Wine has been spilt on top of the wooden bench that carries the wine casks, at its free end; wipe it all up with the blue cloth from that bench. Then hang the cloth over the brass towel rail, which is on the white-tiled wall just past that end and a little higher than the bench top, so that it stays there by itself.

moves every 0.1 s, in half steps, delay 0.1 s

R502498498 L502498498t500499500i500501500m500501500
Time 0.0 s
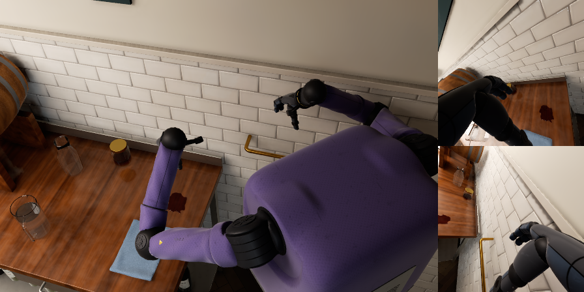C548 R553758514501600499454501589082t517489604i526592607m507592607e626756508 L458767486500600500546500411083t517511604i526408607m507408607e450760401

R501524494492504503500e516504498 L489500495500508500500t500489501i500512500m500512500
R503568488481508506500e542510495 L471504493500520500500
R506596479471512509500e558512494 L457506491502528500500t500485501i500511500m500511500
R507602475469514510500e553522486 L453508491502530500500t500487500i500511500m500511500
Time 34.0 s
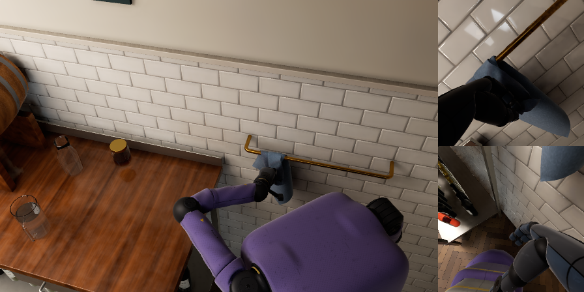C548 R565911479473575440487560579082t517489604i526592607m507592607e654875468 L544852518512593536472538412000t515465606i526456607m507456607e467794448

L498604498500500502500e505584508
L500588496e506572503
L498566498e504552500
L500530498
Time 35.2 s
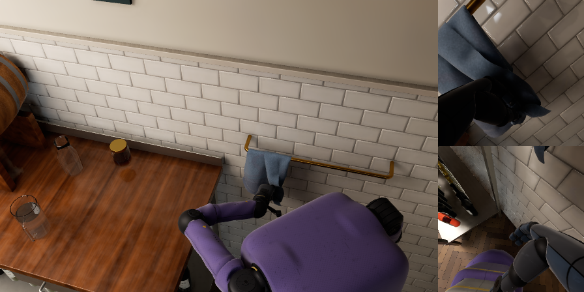C548 R565911479473575439487560579082t517489604i526592607m507592607e654875468 L544875518511593536472538412000t515465606i526456607m507456607e469815450

hold
hold
hold
hold
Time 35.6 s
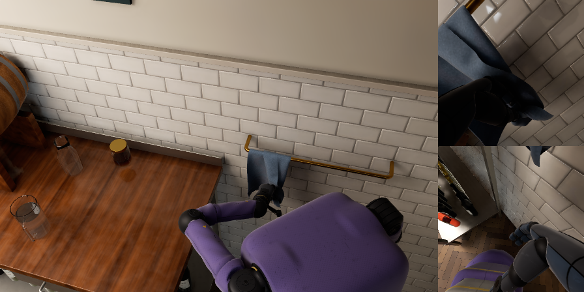C548 R565911479473575439487560579082t517489604i526592607m507592607e654875468 L544875519511593536472538412000t515465606i526456607m507456607e469815450

hold
hold
hold
hold
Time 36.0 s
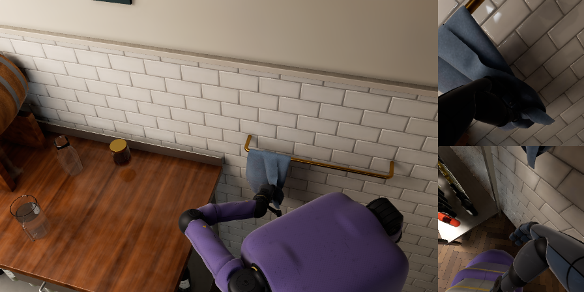C548 R565911479473575439487560579082t517489604i526592607m507592607e654875468 L544875519511593536472538412000t515465606i526456607m507456607e469815450

hold
hold
hold
hold
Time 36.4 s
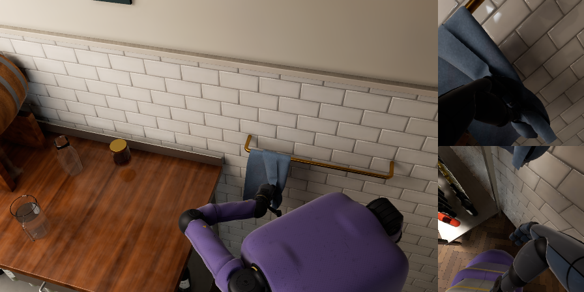C548 R565911479473575439487560579082t517489604i526592607m507592607e654875468 L544875519511593536472538412000t515465606i526456607m507456607e469815450

hold
hold
hold
hold
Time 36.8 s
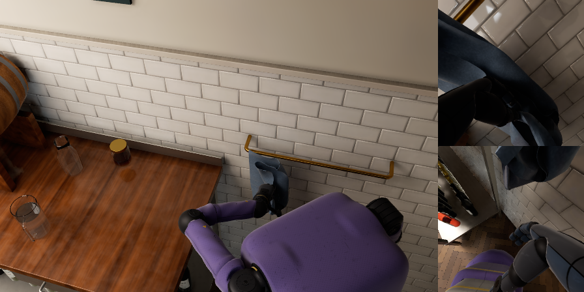C548 R565911479473575439487560579082t517489604i526592607m507592607e654875468 L544875519511593536472538412000t515465606i526456607m507456607e469815450

hold
hold
hold
hold
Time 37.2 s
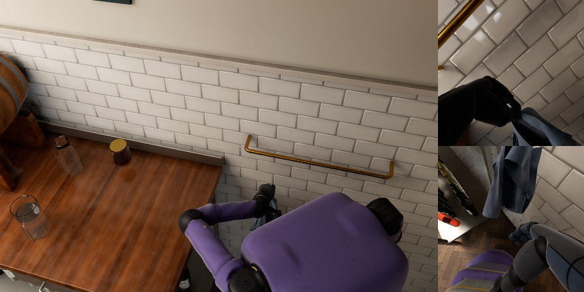C548 R565911479473575439487560579082t517489604i526592607m507592607e654875468 L544875519511593536472538412000t515465606i526456607m507456607e469815450

hold
hold
hold
hold
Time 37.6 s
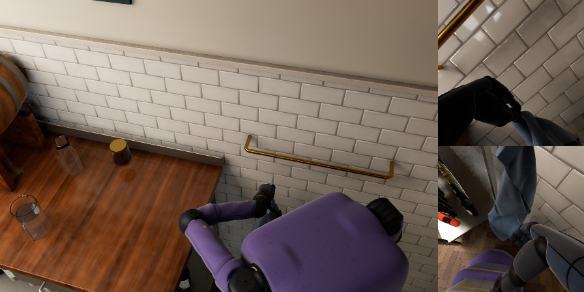C548 R565911479473575439487560579082t517489604i526592607m507592607e654875468 L544875519511593536472538412000t515465606i526456607m507456607e469815450

hold
hold
hold
hold
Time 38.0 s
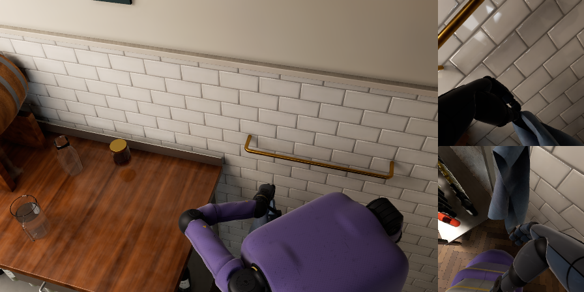C548 R565911479473575439487560579082t517489604i526592607m507592607e654875468 L544875519511593536472538412000t515465606i526456607m507456607e469815450

hold
hold
hold
hold
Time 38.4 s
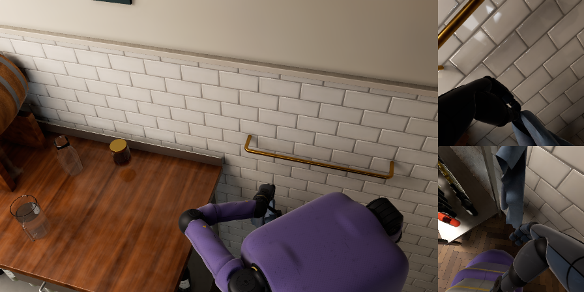C548 R565911479473575439487560579082t517489604i526592607m507592607e654875468 L544875519511593536472538412000t515465606i526456607m507456607e469815450

hold
hold
hold
hold
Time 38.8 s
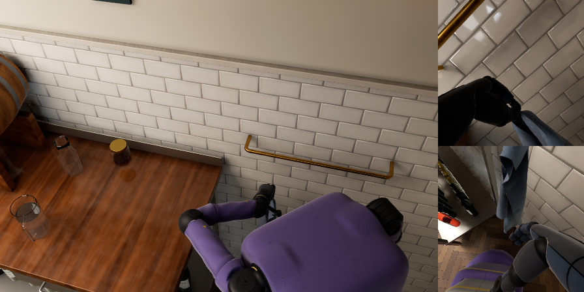C548 R565911479473575439487560579082t517489604i526592607m507592607e654875468 L544875519511593536472538412000t515465606i526456607m507456607e469815450

hold
hold
hold
hold
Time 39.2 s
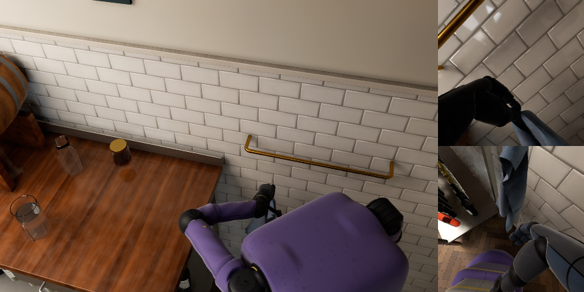C548 R565911479473575439487560579082t517489604i526592607m507592607e654875468 L544875519511593536472538412000t515465606i526456607m507456607e469815450

hold
hold
hold
hold
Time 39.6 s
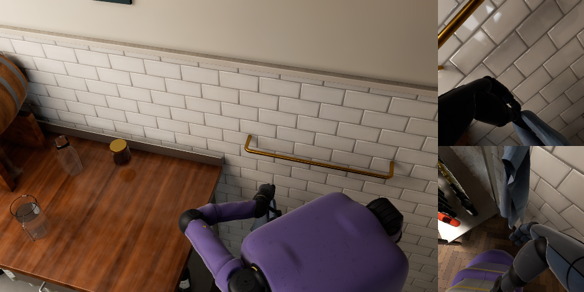C548 R565911479473575439487560579082t517489604i526592607m507592607e654875468 L544875519511593536472538412000t515465606i526456607m507456607e469815450

hold
hold
hold
hold
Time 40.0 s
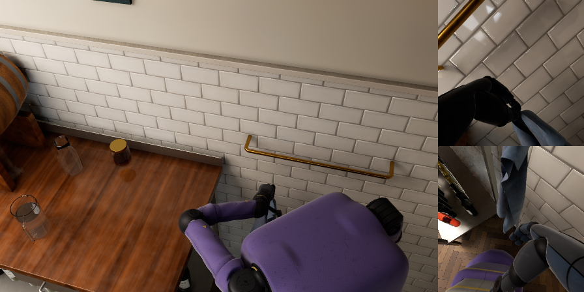C548 R565911479473575439487560579082t517489604i526592607m507592607e654875468 L544875519511593536472538412000t515465606i526456607m507456607e469815450

hold
hold
hold
hold
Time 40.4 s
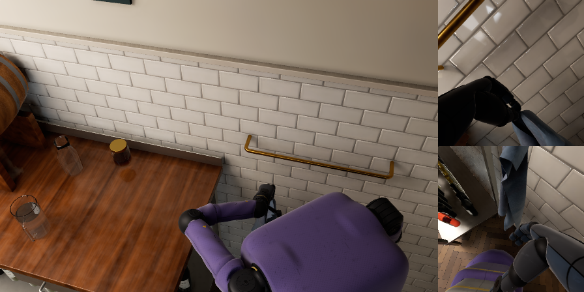C548 R565911479473575439487560579082t517489604i526592607m507592607e654875468 L544875519511593536472538412000t515465606i526456607m507456607e469815450

hold
hold
hold
hold
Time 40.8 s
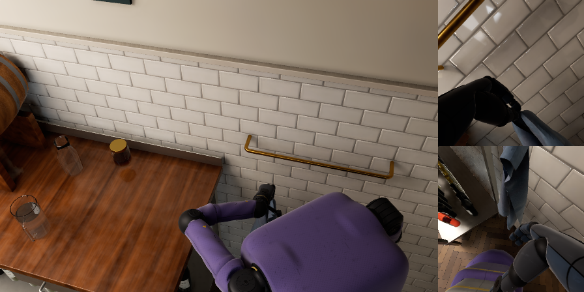C548 R565911479473575439487560579082t517489604i526592607m507592607e654875468 L544875519511593536472538412000t515465606i526456607m507456607e469815450

hold
hold
hold
hold
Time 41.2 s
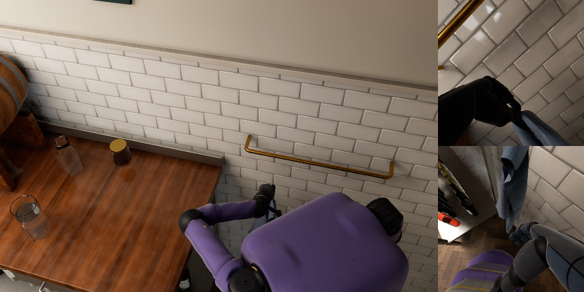C548 R565911479473575439487560579082t517489604i526592607m507592607e654875468 L544875519511593536472538412000t515465606i526456607m507456607e469815450

hold
hold
hold
hold
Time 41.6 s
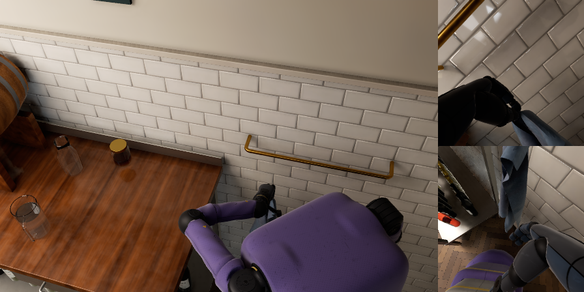C548 R565911479473575439487560579082t517489604i526592607m507592607e654875468 L544875519511593536472538412000t515465606i526456607m507456607e469815450

hold
hold
hold
hold
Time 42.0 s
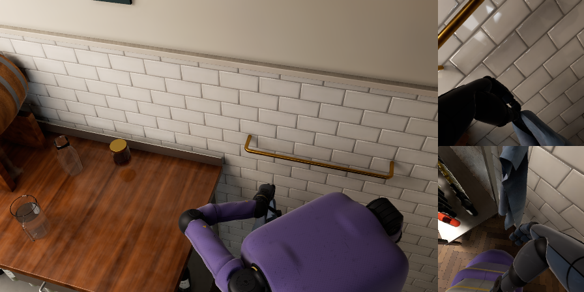C548 R565911479473575439487560579082t517489604i526592607m507592607e654875468 L544875519511593536472538412000t515465606i526456607m507456607e469815450

hold
hold
hold
hold
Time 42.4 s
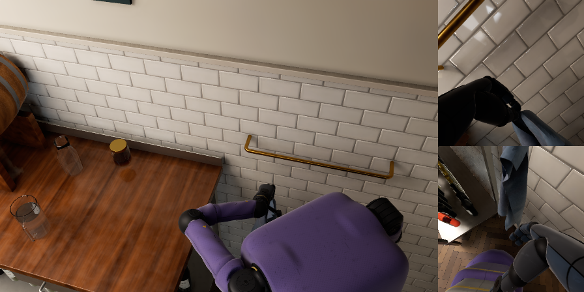C548 R565911479473575439487560579082t517489604i526592607m507592607e654875468 L544875519511593536472538412000t515465606i526456607m507456607e469815450

hold
hold
hold
hold
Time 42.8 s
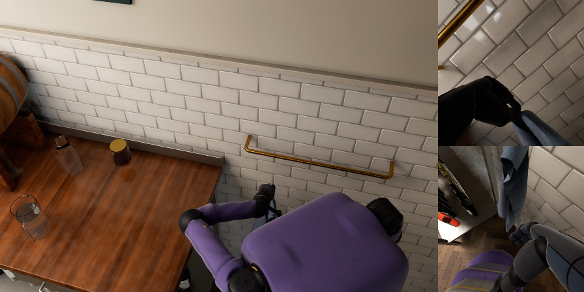C548 R565911479473575439487560579082t517489604i526592607m507592607e654875468 L544875519511593536472538412000t515465606i526456607m507456607e469815450

hold
hold
hold
hold
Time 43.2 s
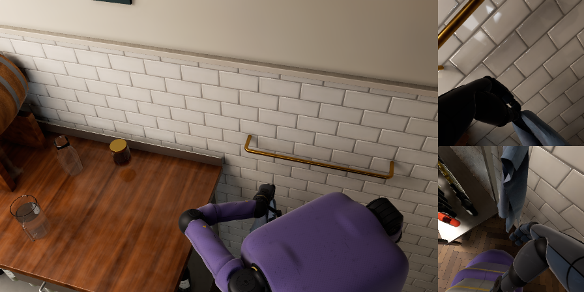C548 R565911479473575439487560579082t517489604i526592607m507592607e654875468 L544875519511593536472538412000t515465606i526456607m507456607e469815450

hold
hold
hold
hold
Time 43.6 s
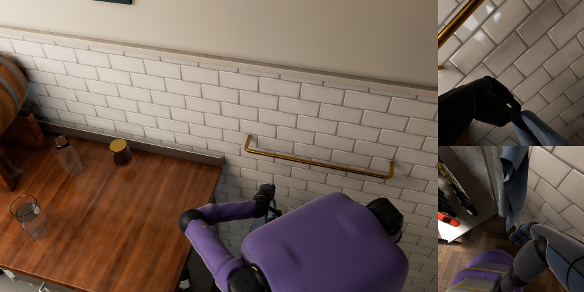C548 R565911479473575439487560579082t517489604i526592607m507592607e654875468 L544875519511593536472538412000t515465606i526456607m507456607e469815450

hold
hold
hold
hold
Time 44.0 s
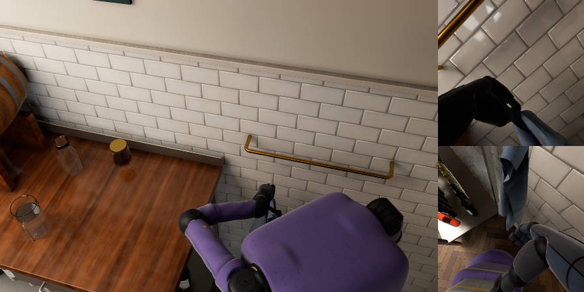C548 R565911479473575439487560579082t517489604i526592607m507592607e654875468 L544875519511593536472538412000t515465606i526456607m507456607e469815450

hold
hold
hold
hold
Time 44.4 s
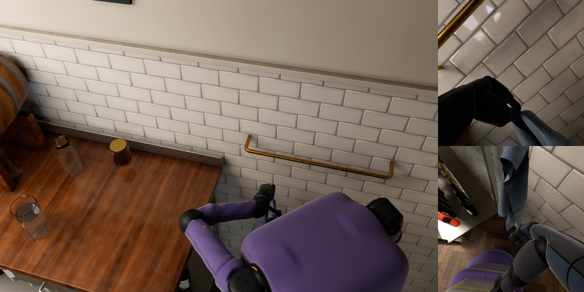C548 R565911479473575439487560579082t517489604i526592607m507592607e654875468 L544875519511593536472538412000t515465606i526456607m507456607e469815450

hold
hold
hold
hold
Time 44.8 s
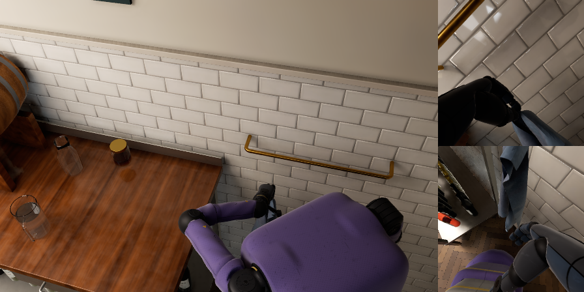C548 R565911479473575439487560579082t517489604i526592607m507592607e654875468 L544875519511593536472538412000t515465606i526456607m507456607e469815450

hold
hold
hold
hold
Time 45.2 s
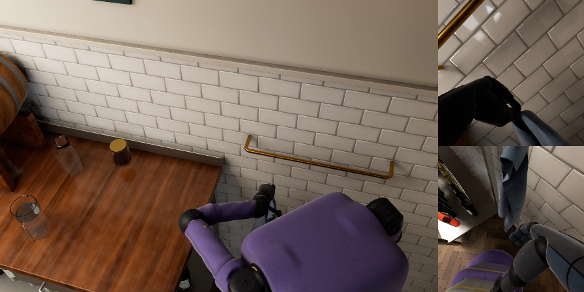C548 R565911479473575439487560579082t517489604i526592607m507592607e654875468 L544875519511593536472538412000t515465606i526456607m507456607e469815450

hold
hold
hold
hold
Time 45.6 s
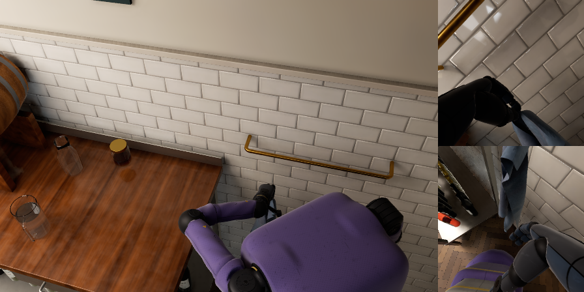C548 R565911479473575439487560579082t517489604i526592607m507592607e654875468 L544875519511593536472538412000t515465606i526456607m507456607e469815450

hold
hold
hold
hold
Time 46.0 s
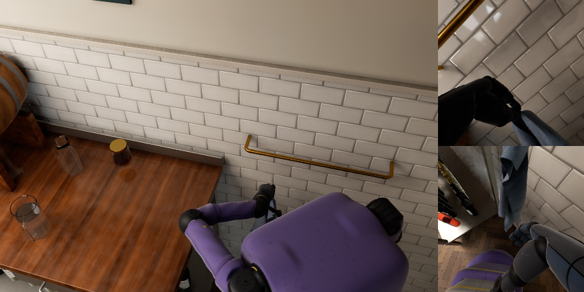C548 R565911479473575439487560579082t517489604i526592607m507592607e654875468 L544875519511593536472538412000t515465606i526456607m507456607e469815450

hold
hold
hold
hold
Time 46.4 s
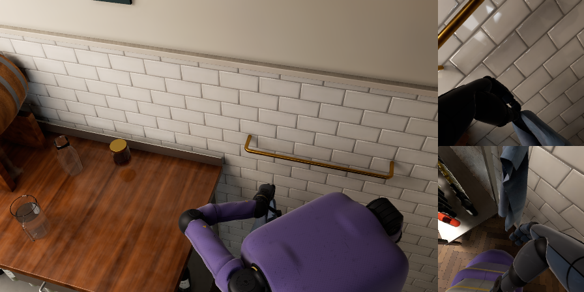C548 R565911479473575439487560579082t517489604i526592607m507592607e654875468 L544875519511593536472538412000t515465606i526456607m507456607e469815450

hold
hold
hold
hold
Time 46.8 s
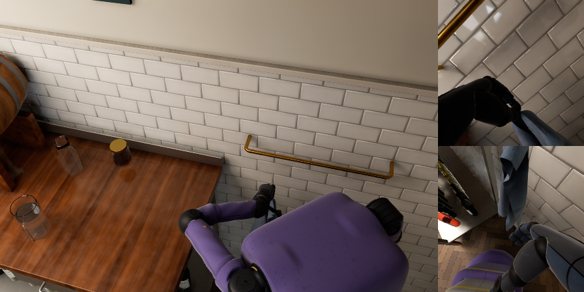C548 R565911479473575439487560579082t517489604i526592607m507592607e654875468 L544875519511593536472538412000t515465606i526456607m507456607e469815450

L500488496
L497452492502500498500
L495412491506500497500e483444492
L493390489506500499500e481424488
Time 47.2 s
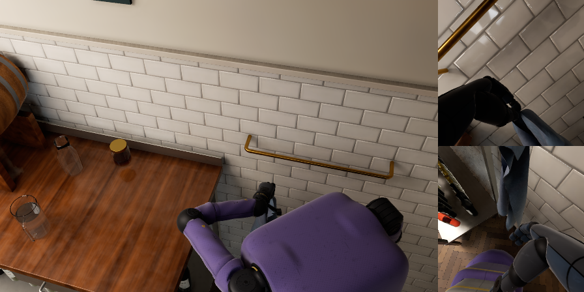C548 R565911479473575439487560579082t517489604i526592607m507592607e654875468 L544869518512592537472539412000t515465606i526456607m507456607e468813450

L495386489506500499500e484422486
L495388491510500497500e482430480
L497390492513500494500e486442479
L497390494515500494500e485448477
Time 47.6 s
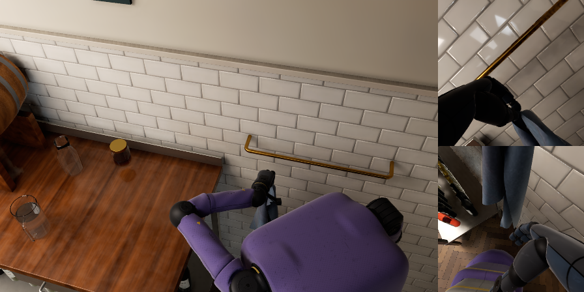C548 R565911479473575439487560579082t517489604i526592607m507592607e654875468 L543846516513589543473545415000t515465606i526457607m507456607e464797447

L500388496515500494500e489448477
L500390496517500494500e489456477
L502390496520500496500e491456477
L500392496518500496500e493458477
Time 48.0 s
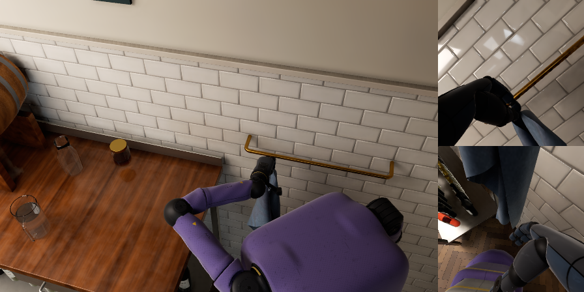C548 R565911479473575439487560579082t517489604i526592607m507592607e654875468 L543822516517583553475556421000t515465606i526457607m507457607e462786442

L500390498517500494500e495458476
L500390500519500494500e498462478
L502388500519500494500e498464478
L502394502519500494500e502468482
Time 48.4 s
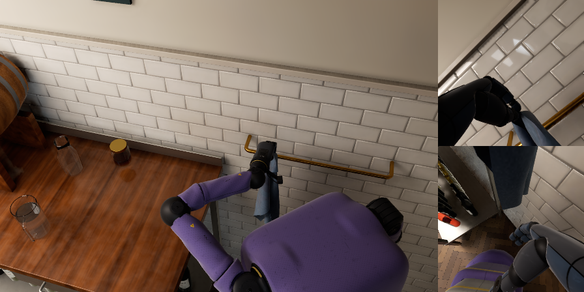C548 R565911479473575440487560579082t517489604i526592607m507592607e654875468 L543799516520574564477567429000t515465606i526457607m507457607e461777437

L502394504521500494500e504472485
L503390506523500493500e507474489
L503390506521500494500e509476491
L505392506521500492500e511476493
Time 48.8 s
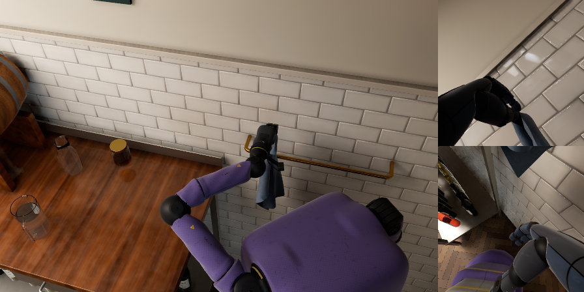C548 R565911479473575440487559579082t517489604i526592607m507592607e654875468 L543776518523563574481578440000t515465606i526457607m507457607e462770433

L505394506521500492500
L505392506523500493500
L503392506523500493500e516482500
L503392506521500494500e520478500
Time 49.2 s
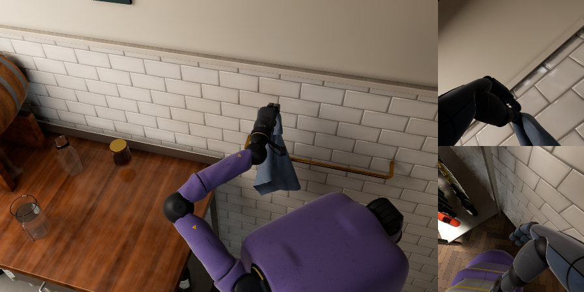C548 R565911479473575440487560579082t517489604i526592607m507592607e654875468 L544753520526549583485587453000t515465606i526457607m507457607e465765432

L502390504521500494500e522480502
L503392506521500494500e525482505
L503392506523500493500e529484509
L503392506523500493500e533484510
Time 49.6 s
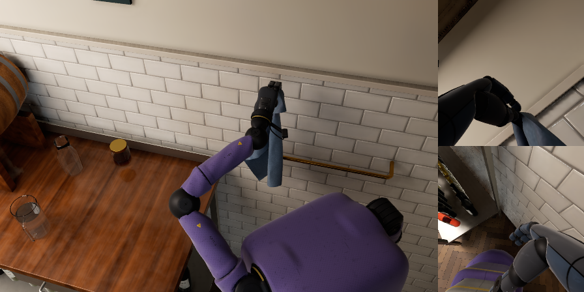C548 R565911479473575440487560579082t517489604i526592607m507592607e654875468 L545730522528535590489594467000t515465606i526457607m507457607e470760432

L505394506521500492500e538484514
L505392509525500491500e545488521
L508396515525500493500
L509416529519500494500
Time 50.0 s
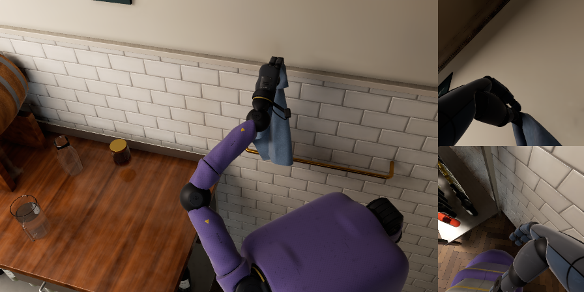C548 R565911479473575440487559579082t517489604i526592607m507592607e654875468 L546707525530517594494598484000t515465606i526457607m507457607e478756435

L515436543513500494500
L518464556508500497500
L521484562e588502528
L516498555504500500500e579506523
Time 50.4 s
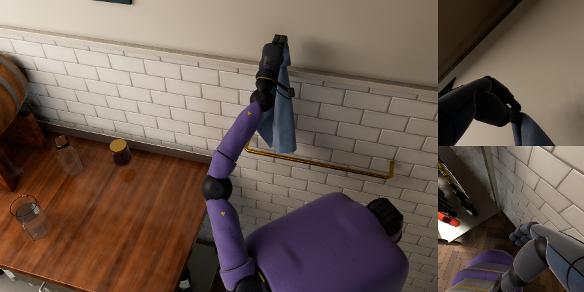C548 R565911479473575439487560579082t517489604i526592607m507592607e654875468 L549696536530510595497600491000t515465606i526457607m507457607e494755441

L512500539e567512521
L504502520e540512516
Le515506506
hold
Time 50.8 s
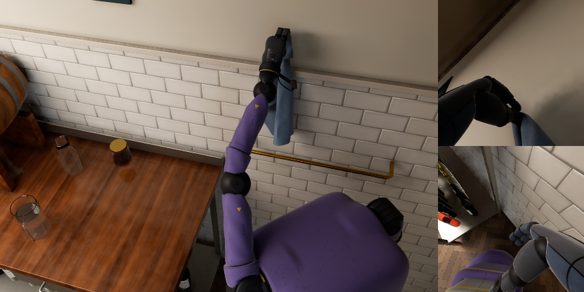C548 R565911479473575439487560579082t517489604i526592607m507592607e654875468 L552697543531509595497600492000t515465606i526457607m507457607e507757445

hold
hold
L500498496
hold
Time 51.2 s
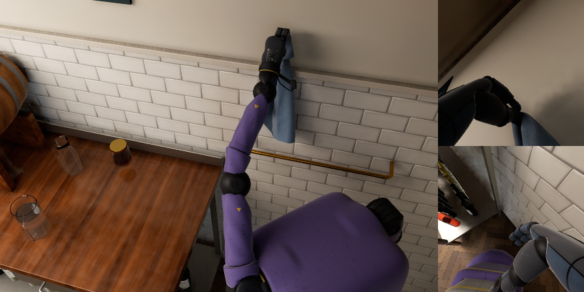C548 R565911479473575439487560579082t517489604i526592607m507592607e654875468 L552697543530508595497600492000t515465606i526457607m507457607e507757445

hold
hold
hold
hold
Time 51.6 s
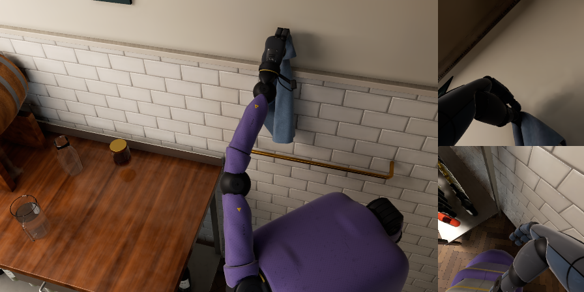C548 R565911479473575439487560579082t517489604i526592607m507592607e654875468 L552697543530508595497600492000t515465606i526457607m507457607e507757445

hold
hold
hold
hold
